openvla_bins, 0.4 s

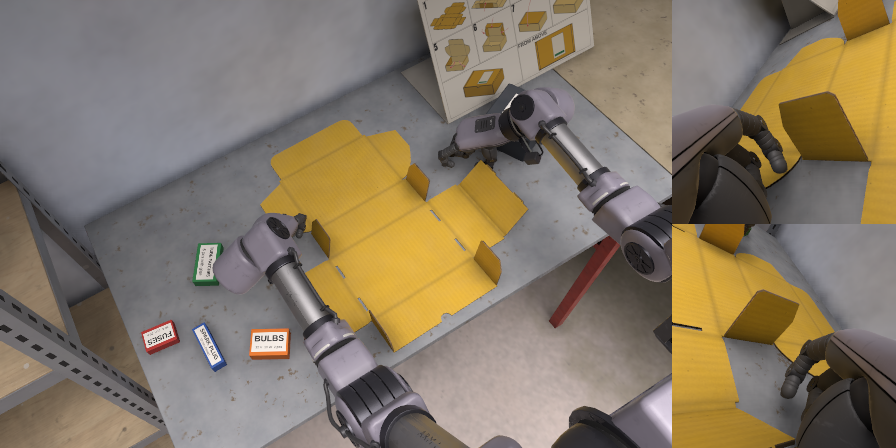R 268 -122 1213, -6 47 88, -98 -18 3, 25, tips 16 19 108, 23 74 109, 5 44 74, -11 40 66, -27 38 60. L -87 49 1143, 12 37 92, -26 91 -33, 26, tips 15 -18 109, 23 -75 110, 5 -44 74, -11 -40 66, -27 -38 60. Base. Camera 1028, -8 -50 -86

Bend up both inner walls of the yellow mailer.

126 132 123 128 128 128 66 128 128 128 128 128 128 128 128 128 128 128 128 128 128 128 113 159 111 128 128 128 70 128 128 128 128 129 128 128 128 128 128 128 128 128 128 128 128 128 128
